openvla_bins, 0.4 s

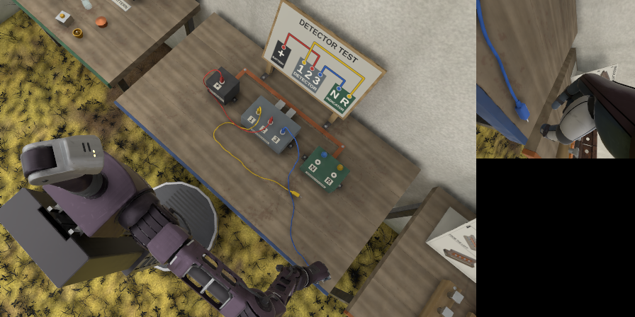R 300 431 1066, 43 66 62, 73 -65 19, 15, tips 12 20 104, 13 59 105, 5 36 62, -9 34 56, -18 33 50. Base. Camera 1204, 1 -27 -96

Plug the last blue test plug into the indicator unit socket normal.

128 129 128 126 128 128 48 128 128 128 128 128 128 128 128 128 128 128 128 128 128 128 128 128 128
